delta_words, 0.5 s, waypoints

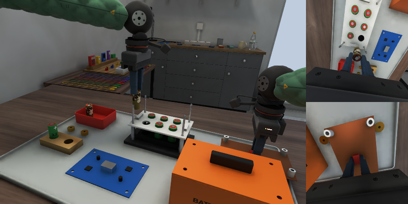R 314 336 470, 0 100 0, 37 0 93, 18. L -43 203 596, 0 100 0, -37 0 -93, 25. Camera 389, 2 38 92, 100 -5 0

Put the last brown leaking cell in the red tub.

R up 1 tipaway 0 close 7 L left 124 down 31 away 83 close 8
